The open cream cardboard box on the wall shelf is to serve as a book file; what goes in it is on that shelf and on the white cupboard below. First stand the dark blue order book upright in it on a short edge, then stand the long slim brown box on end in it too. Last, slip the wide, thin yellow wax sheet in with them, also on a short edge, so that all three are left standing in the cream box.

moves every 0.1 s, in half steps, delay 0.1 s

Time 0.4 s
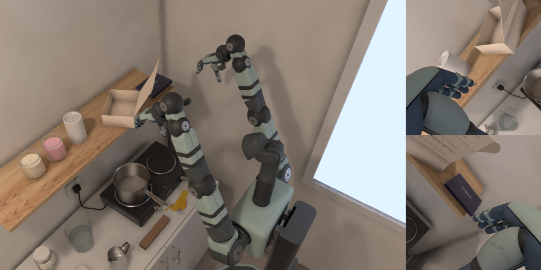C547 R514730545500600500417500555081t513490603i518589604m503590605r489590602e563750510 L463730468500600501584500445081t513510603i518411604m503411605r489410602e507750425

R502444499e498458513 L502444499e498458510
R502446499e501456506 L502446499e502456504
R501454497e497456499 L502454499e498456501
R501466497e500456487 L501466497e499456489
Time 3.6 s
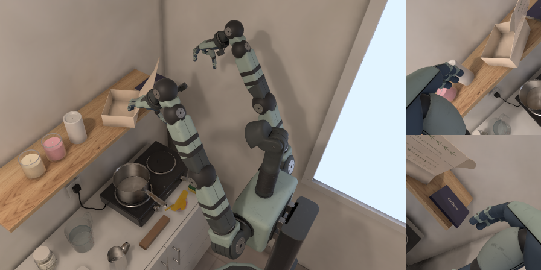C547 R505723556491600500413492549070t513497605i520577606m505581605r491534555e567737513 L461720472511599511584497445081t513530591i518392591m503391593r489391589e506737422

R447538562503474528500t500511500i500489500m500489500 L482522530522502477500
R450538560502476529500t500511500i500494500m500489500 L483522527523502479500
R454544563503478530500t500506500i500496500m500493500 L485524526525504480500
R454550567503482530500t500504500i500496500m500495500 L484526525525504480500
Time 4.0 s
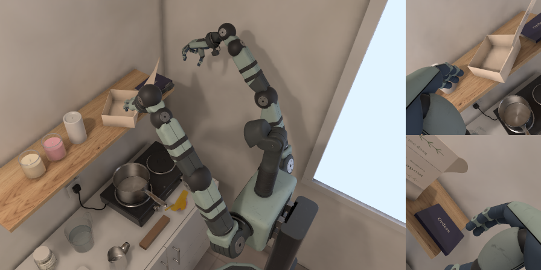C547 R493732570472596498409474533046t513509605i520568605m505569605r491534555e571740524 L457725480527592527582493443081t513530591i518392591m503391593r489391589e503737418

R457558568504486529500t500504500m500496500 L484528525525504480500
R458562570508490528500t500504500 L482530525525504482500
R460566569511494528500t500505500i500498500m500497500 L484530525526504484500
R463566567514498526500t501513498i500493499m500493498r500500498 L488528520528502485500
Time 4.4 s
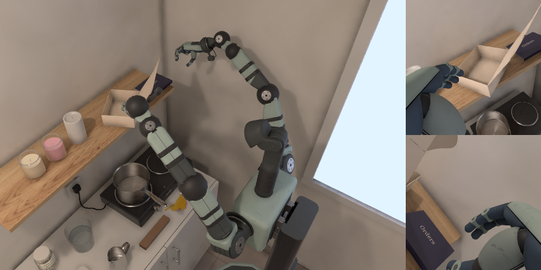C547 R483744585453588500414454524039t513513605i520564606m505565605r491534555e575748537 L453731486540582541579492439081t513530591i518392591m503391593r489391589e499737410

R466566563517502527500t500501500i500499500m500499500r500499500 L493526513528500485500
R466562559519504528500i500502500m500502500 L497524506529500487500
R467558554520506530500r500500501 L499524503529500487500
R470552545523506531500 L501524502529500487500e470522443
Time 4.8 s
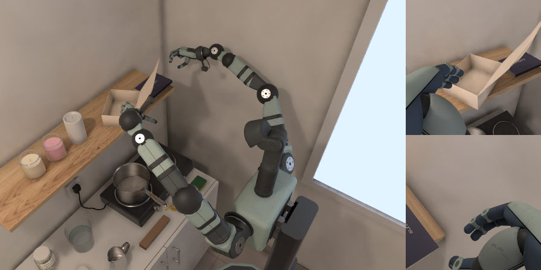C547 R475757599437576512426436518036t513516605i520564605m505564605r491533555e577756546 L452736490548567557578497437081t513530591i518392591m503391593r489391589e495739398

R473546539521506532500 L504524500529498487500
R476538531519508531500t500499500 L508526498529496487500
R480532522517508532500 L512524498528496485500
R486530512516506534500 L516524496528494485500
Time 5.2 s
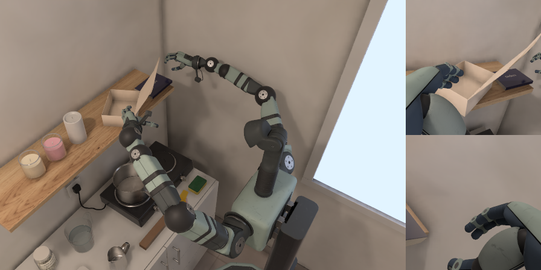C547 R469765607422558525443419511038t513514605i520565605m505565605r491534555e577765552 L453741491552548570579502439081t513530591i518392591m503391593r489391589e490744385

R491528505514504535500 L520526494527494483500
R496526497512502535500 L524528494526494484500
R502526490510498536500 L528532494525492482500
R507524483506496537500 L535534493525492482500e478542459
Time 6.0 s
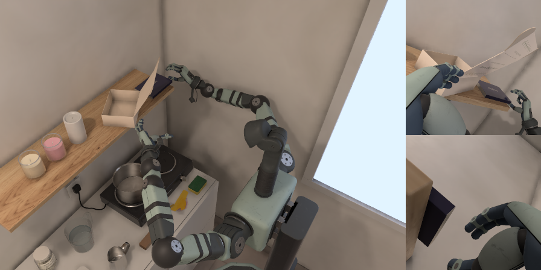C547 R470775602404508526491400500038t513514605i520565605m505565605r491534555e574786560 L467755489549506587587502451081t513530591i518392591m503391593r489391589e482762367

R519512476500492521500 L541528492511494492500
R509502491500496509500
R503496496 L504500498
hold
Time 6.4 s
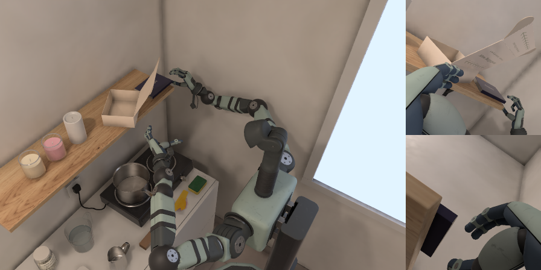C547 R472777600403500522501400500038t513514605i520565605m505565605r491534555e573790561 L472759489547500588588501453081t513530591i518392591m503391593r489391589e480765365

hold
hold
R503498494 L503498496
R503496494 L503496494
hold
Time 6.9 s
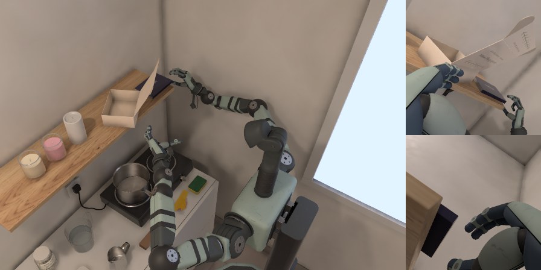C547 R472777599402500522500400500038t513514605i520565605m505565605r491534555e573790561 L472759489547500588588501453081t513530591i518392591m503391593r489391589e480765364

L503498496
hold
hold
R489496492500486500500
R476492488500472500500
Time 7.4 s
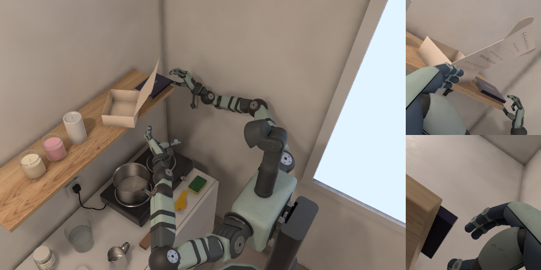C547 R472776599402500521500400500038t513514605i520565605m505565605r491534555e572790561 L472758488547500588588501453081t513530591i518392591m503391593r489391589e480765364

R465492485500468500500
R465494485500470500500
R471496484500478500500
R483498484500488500500
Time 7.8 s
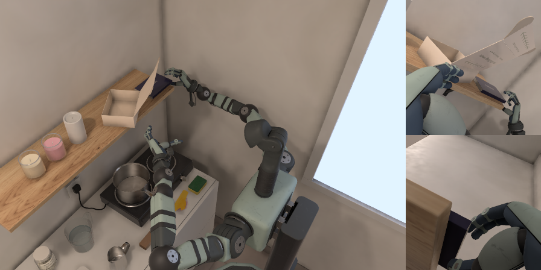C547 R464776596400500499500400500038t513514605i520565605m505565605r491534555e558801557 L472758488547500588588501453081t513530591i518392591m503391593r489391589e480765364

R494496489
R502496492
hold
hold
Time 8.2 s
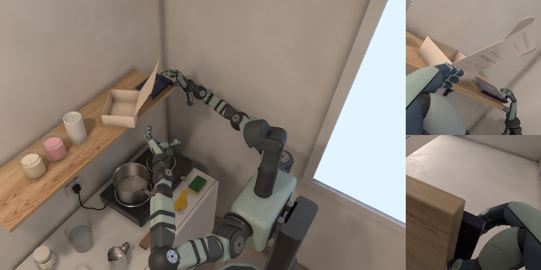C547 R462776595400500496500400500038t513514605i520565605m505565605r491534555e554804555 L472758488547500588588501453081t513530591i518392591m503391593r489391589e480765364

hold
hold
R504498495t500504500i500496500m500497500
Rt500505500i500495500m500495500
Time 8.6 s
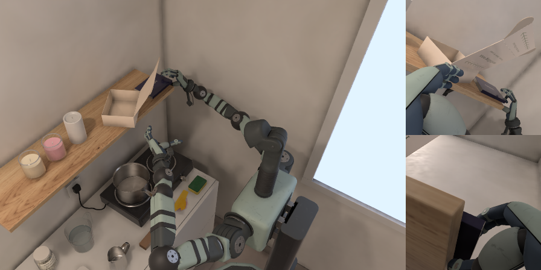C547 R462776595400500496500400500038t513514605i520564605m505565605r491534555e554804555 L472758488547500588588501453081t513530591i518392591m503391593r489391589e480765364

Rt500505500i500495500
Rt500505500i500495500m500495500
Rt500505500i500495500m500495500
Ri500495500
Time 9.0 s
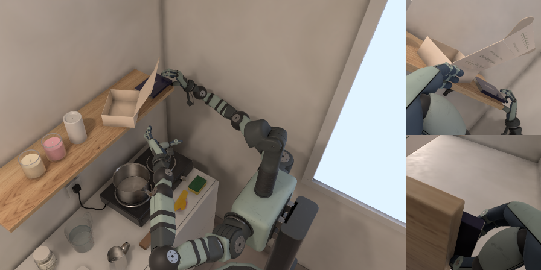C547 R462776595400500496500400500026t513520605i520558605m505559605r491534555e554804555 L472758488547500588588501453081t513530591i518392591m503391593r489391589e480765364

Rt500505500i500495500m500495500
Rt500505500i500495500m500495500
Ri500495500m500495500
Rt500505500i500494500m500495500
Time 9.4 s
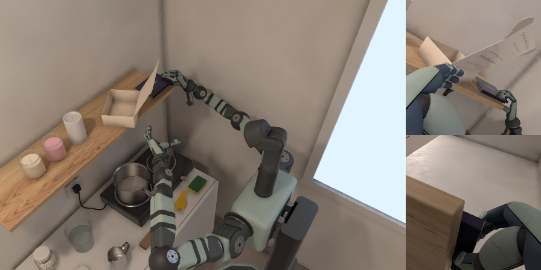C547 R462776595400500496500400500015t513525605i520552606m505553605r491534555e554804555 L472758488547500588588501453081t513530591i518392591m503391593r489391589e480765364

Rt500500499i500494500m500495500
Ri500497500m500495500
Rt500503499m500499500
Rt501518495i499492497m500495497r500500499
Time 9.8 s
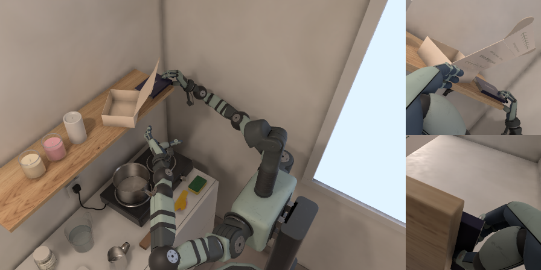C547 R462775595400500496500400500012t513524604i520549606m505549606r491534555e554804555 L472758488547500588588501453081t513530591i518392591m503391593r489391589e480765364

Rt503530488i497486494m499490494r500500497
Rt505537481i496481491m499485491
R505486493507502496500
R506468490518502488500m500485491r500500498
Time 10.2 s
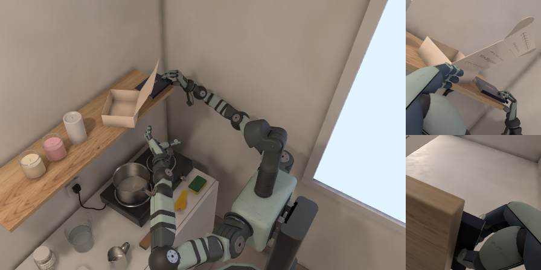C547 R462776595400501496499400500008t512528604i520548606m503548605r491534553e555803555 L472758488547500588588501453081t513530591i518392591m503391593r489391589e480765364

R509454491527504483500r500500498
R509450491530504480500r500500498
R507452487530504480500
R505454484529506478500r500501498
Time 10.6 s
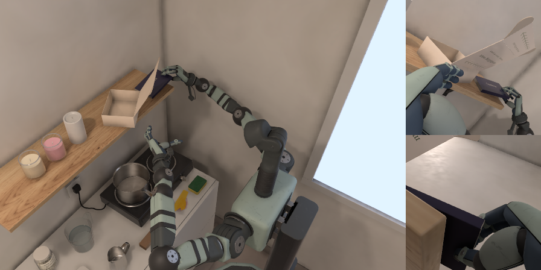C547 R463767594401513500487403481008t513528604i521548606m505548605r491534551e556795555 L472758488547500588588501453081t513530591i518392591m503391593r489391589e480765364

R506456481529508478500
R511456483529510478500
R512458480529510478500i495481490r500501498
R509460479529510478500
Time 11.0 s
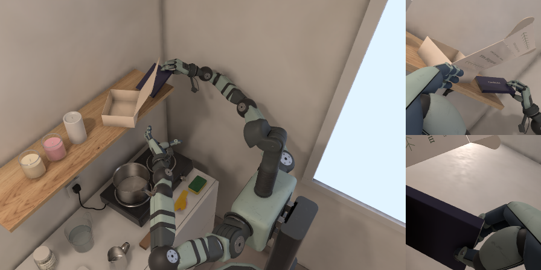C547 R464759592405528511470412463008t513528604i521548606m505548604r491535549e562777553 L472758488547500588588501453081t513530591i518392591m503391593r489391589e480765364

R505464479526512477500
R503466480525512475500
R503468480525512475500
R503470480525512475500
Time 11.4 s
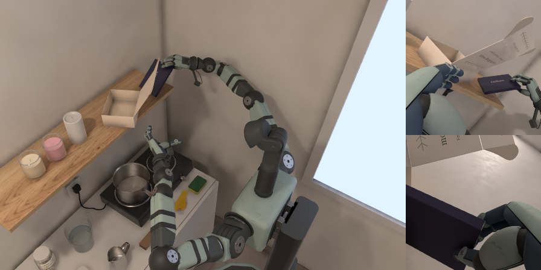C547 R465752589412540525453427450008t513528604i521548605m506548604r491536547e564764547 L472758488547500588588501453081t513530591i518392591m503391593r489391589e480765364

R501472481525512475500
R500472482524512476500
R498476483523514474500
R499478485522514473500
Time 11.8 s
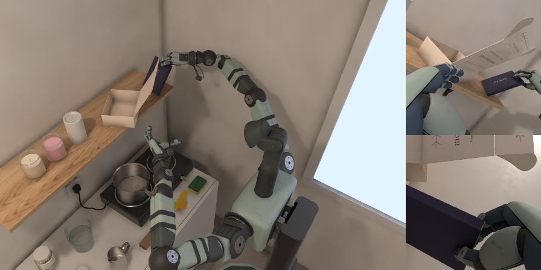C547 R464747586423549541437447444008t513528604i521548605m506548604r491536547e563755540 L472758488547500588588501453081t513530591i518392591m503391593r489391589e480765364

R499482485522514473500
R497482486523514474500
R498486488517510480500
R501492493508506489500
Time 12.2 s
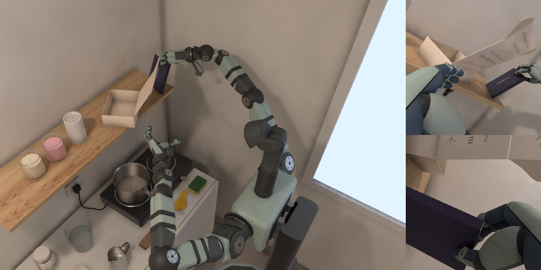C547 R464743584438555556423469444008t513528604i521548605m506548604r491536547e559753534 L472758488547500588588501453081t513530591i518392591m503391593r489391589e480765364

hold
hold
hold
hold
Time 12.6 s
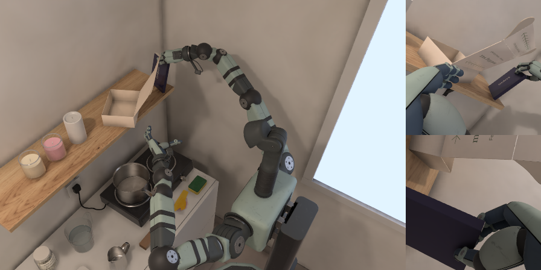C547 R464743584441556558421473445008t513528604i521547605m506548604r491536547e558753534 L472758488547500588588501453081t513530591i518392591m503391593r489391589e480765364

R504500495
R506500494
hold
hold
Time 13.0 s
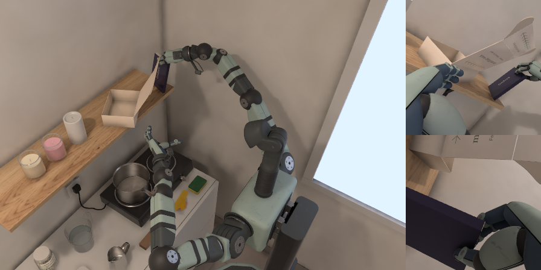C547 R464743584441556558421473445008t513528604i521547605m506548604r491536547e558752534 L472758488547500588588501453081t513530591i518392591m503391593r489391589e480765364

hold
R520488496505498497500
R536474495513496491500e512492501
R539468497519492485500e499514514
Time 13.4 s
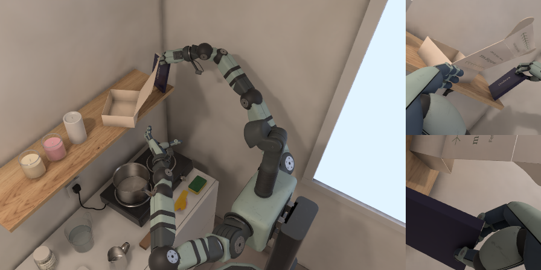C547 R466741584441555559421475444008t513528604i521548605m506548604r491536547e560751533 L472759488547500588588501453081t513530591i518392591m503391593r489391589e480765364

R538470500522488482500e482536525
R546476498517480482500
R553476485511472483500
R558478469504466486500
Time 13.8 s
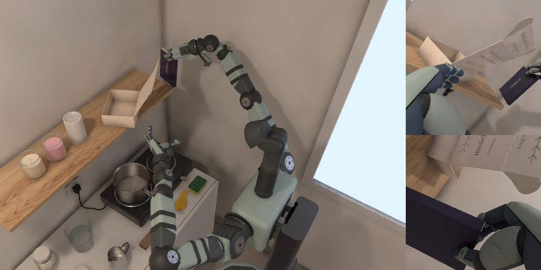C547 R474735584441555559426493433008t513528604i521548605m506548604r491536547e559755537 L472758488547500588588501453081t513530591i518392591m503391593r489391589e480765364

R559478457499464489500
R559484453495462491500i495480490m499485492r500501499
R552492452494462492500
R544498451494464492500
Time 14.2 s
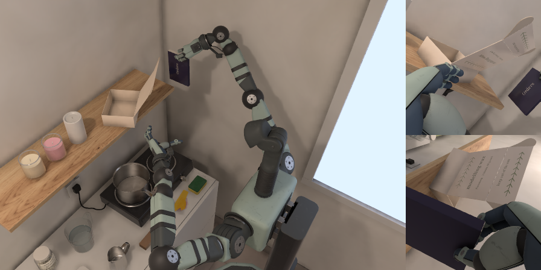C547 R486732575431560541447497415008t513528604i520548605m502548604r491536547e562754537 L473758488547500588588501453081t513530591i518392591m503391593r489391589e480765364

R536502449492466493500
R527506440487466493500
R514508429485468492500
R495510414483474493500
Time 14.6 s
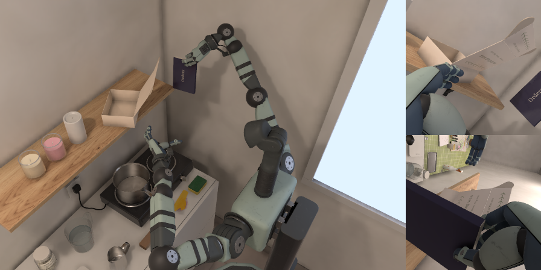C547 R491733564427566519469493405007t514528604i518549606m500546604r491537546e567752538 L472758488547500588588501453081t513530591i518392591m503391593r489391589e480765364

R477510401481482494500
R466512398484490495500t503535481i498479490m504486492
R463514397486496496500
R465518396491504496500
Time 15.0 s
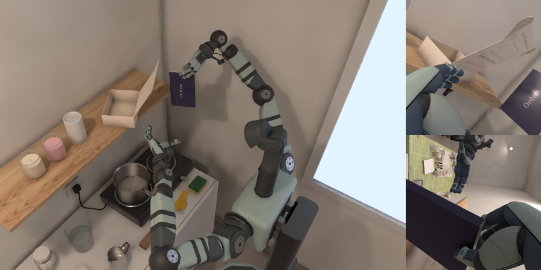C547 R486735543429570503480483404007t513528604i519548606m502547604r491537546e573750538 L472758488547500588588501453081t513530591i518392591m503391593r489391589e480765364

R470522396495508498500
R476524395500512500500t502535481m502486492
R482528398504516500500
R490532401511520503500
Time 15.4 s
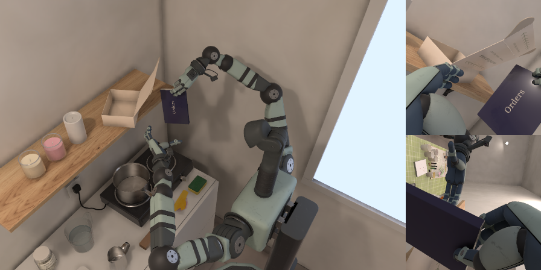C547 R479740522430571505473481406008t513527604i520548606m502547604r491537546e581741530 L472758488547500588588501453081t513530591i518392591m503391593r489391589e480765364

R496536407514522506500
R504534418517522511500e541478462
R511532431521520514500e533498498
R520528444525520516500e524506515
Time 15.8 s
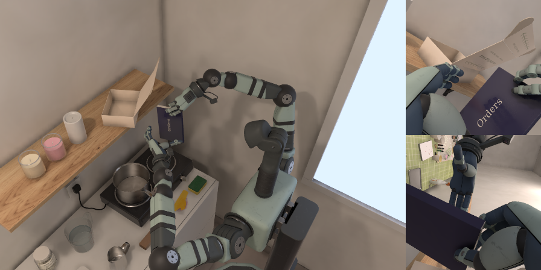C547 R478748503428566524460489409008t512527604i520548606m501547604r491537546e590736522 L472758487547500588588501453081t513530591i518392591m503391593r489391589e480765365

R522522457523518517500i496479489m503485491e514502509
R516512475516512512500e508500502
R509502491e502500499
Rt502535481m501486492
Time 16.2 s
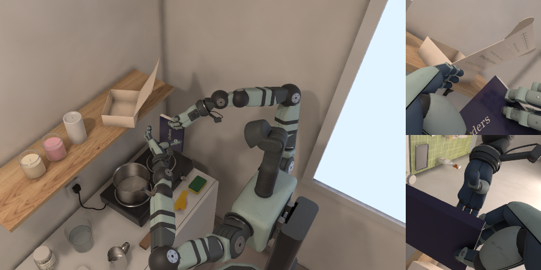C547 R480752496426554540451496413008t512528604i520548605m504548604r491537546e592736523 L472758488547500588588501453081t513530591i518392591m503391593r489391589e480765365

hold
hold
R504498500
R505498502t506534482
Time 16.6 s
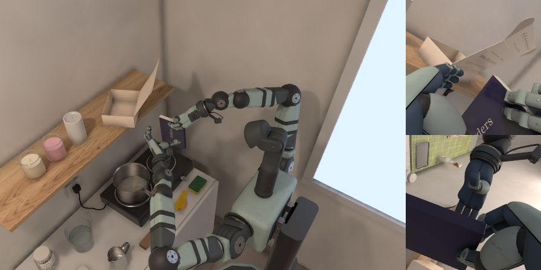C547 R480752496426555540451497413008t509528604i520547605m504550605r491537546e592736522 L472758488547500588588501453081t513530591i518392591m503391593r489391589e480765365

R504498503
R504498503
hold
hold
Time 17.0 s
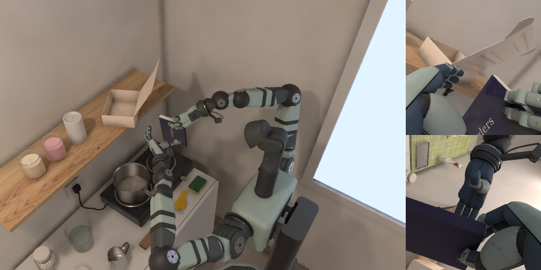C547 R480752496426555539451496413008t509528604i520547605m504550605r491537546e592736523 L472758488547500588588501453081t513530591i518392591m503391593r489391589e480765365

L518502517511494494500
Rt508534482m500483491 L532502535521488489500
L535502540519490490500
L529498537511494494500
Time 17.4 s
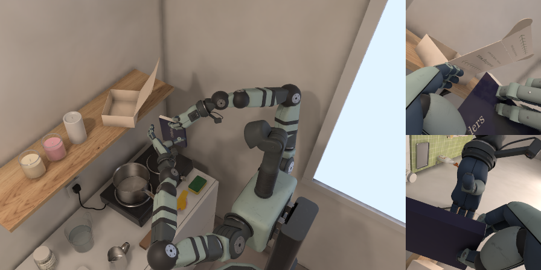C547 R480752496426555540451497413008t510528604i520547605m506550605r491537546e592736523 L476758494541489590591500458081t513530591i518392591m503391593r489391589e479762371

Rm498485492 L520496530505498497500
L517496523
L510498510
Rt508535482m503482490 L505498502
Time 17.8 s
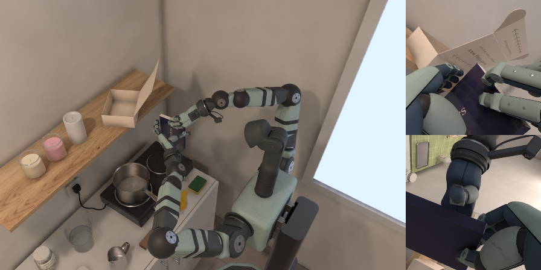C547 R480752497426555539451496413008t510528604i520547605m500549604r491537546e592736523 L479758499540486590591500459081t513530591i518392591m503391593r489391589e478759376

L502498499
hold
Rm501485492 L503498501498500501500t500499501i500501501m500502502r500502501
L502498499490504507500t500496504i500504504m500506505r500505504
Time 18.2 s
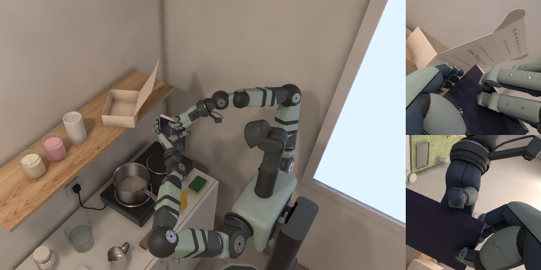C547 R480752496426555539451496413008t512527604i520547605m504548604r491537546e592736523 L479758499540486590591500459081t513530591i518392591m503391593r489391590e478758377

L501498497484508513500t500492506i500508506m500509506r500509507
Ri496479489m503484490 L503498496487506509500t500490507i500510507m500511507r500511508
Lt500494505i500511508m500511507r500511508
Lt500500499i500502501m500502500r500501501
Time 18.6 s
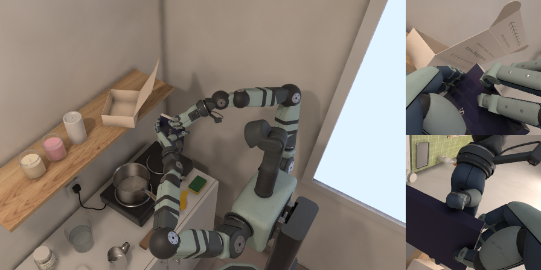C547 R481751496426555540451497413008t513527605i519547605m503547604r491537546e593736523 L479758498544496590590502456081t513523597i517399598m503401601r489400597e480758375

Rt504536481m501487493 Lt500490504i500508502m500503499r501504501
Lt500476508i500514503m500505499r501502500
Lt501471510i500516505m500508501r501506502
Li500517506m501511503
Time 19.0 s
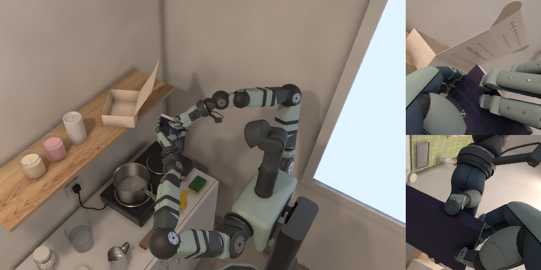C547 R481751496426555540451497413008t513527605i519547605m504547604r491537546e593736523 L479758499544496590590502456081t513518599i517402598m503402599r489401597e480758375

L506498499t500472507i500520507m501514504r500506502
Rt503528488i497484493m501489494 Li500521507
Rt501510497i499495498m501496498
Rt500499500i499500500m499500500 Lt499473506
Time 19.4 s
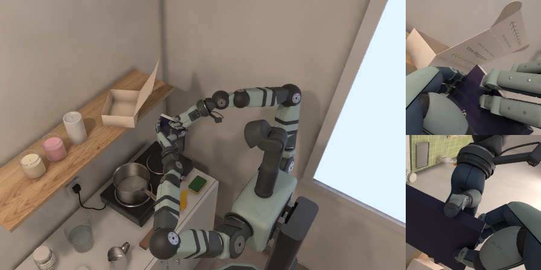C547 R481751496426554540451496413009t513526605i521547605m505547604r491537546e593736523 L479758498544496590590502456081t514517600i517402599m503403601r489402597e480758375

Ri499501500m498501500
Rt499500500i499501500
Ri500501500m500502500
Rt500499499i499503500m500503500
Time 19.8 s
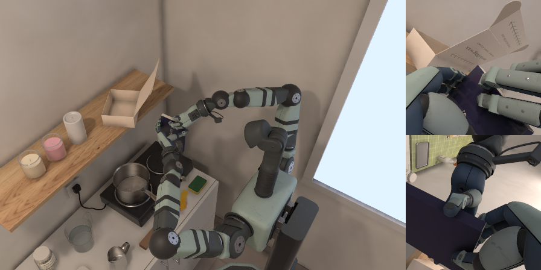C547 R481752497426555540451496413013t513523605i519548605m504548604r491537546e592736523 L479758498544496590590502456081t513517600i517403599m503404601r489403598e480758375

Rt500496499i500507500m500507501r500499502
Rt500493499i500511500m501511501r500499504
Rt500492499i501511500m501511501r500499504
Rt500496500m501507500r500499505 Lt499473506
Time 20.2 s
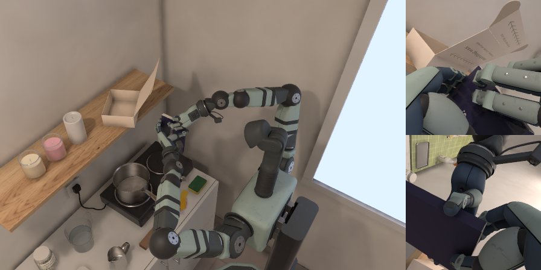C547 R480752496426555539451496413029t513517604i519558605m504559605r491536550e592736523 L479758498544496590590502456081t513517599i517403599m503404601r489403598e480758375

Rt500499500m501503500r500499504
R504496500i500501500r500499504
R510482497t500501500r500499503
R518464495t500501500e502500499
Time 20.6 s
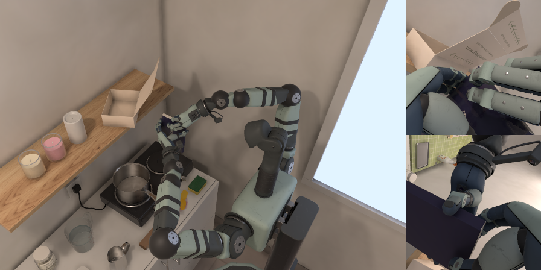C547 R481750496426555539451496413033t513516604i520562605m505562605r491534554e593736522 L479758499544496590590502456081t512518599i517404600m503404601r489403598e480758375

R523450501e503502505
R525448509e504504507
R518466509e502502504
R509488504
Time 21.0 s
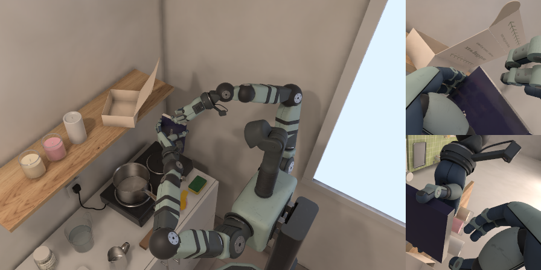C547 R485741497426555539451496413032t513517604i520562605m505562605r491534555e594737523 L479758498544496590590502456081t512518599i517404600m503405601r489403598e480758375

hold
L502498499
Lt501473506i500517505r500505502
R504498498
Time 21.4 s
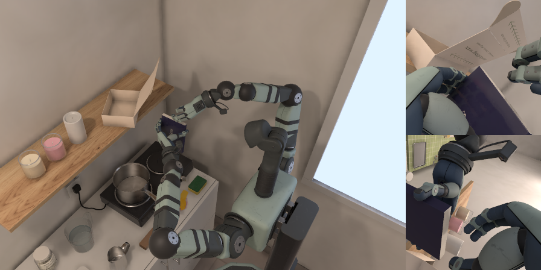C547 R485741498426555539451496413032t513517604i520562605m505562605r491534555e594737523 L479758499544496590590502456081t512518599i518404600m503405601r489403598e480758375

R508492523493500499500e495510521 L493498495
R514484565481500499500e492530554 L475496486
R518496594472502494500e490546575 L454494481497500499500
R519526601468506487500e494552574 L441490479497502499500
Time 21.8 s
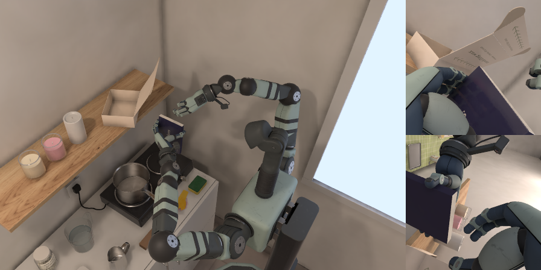C547 R487740508427560533450487414032t513517604i520562605m505562605r491534555e593742532 L473758496544497590590501456081t513517599i518404600m503405601r489404598e479760373

R518556585470510482500e501546558 L435484480497504499500
R517580561474512477500 L432476479500504500500
R514594535478516475500 L433468481
R511600521480518475500 L434462487502502499500
